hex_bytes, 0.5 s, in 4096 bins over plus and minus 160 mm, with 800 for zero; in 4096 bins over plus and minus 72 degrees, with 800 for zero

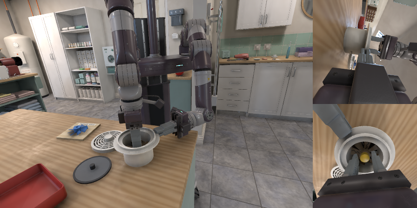R -88 306 453, 0 100 0, 14 0 -99, 39. L -15 302 493, -87 2 -49, -2 -100 -1, 4. Base. Camera 374, -3 36 93, 100 7 0

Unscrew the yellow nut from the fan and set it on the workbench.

7F67FE802800805E4DFF0800800800800800800FF1800800800
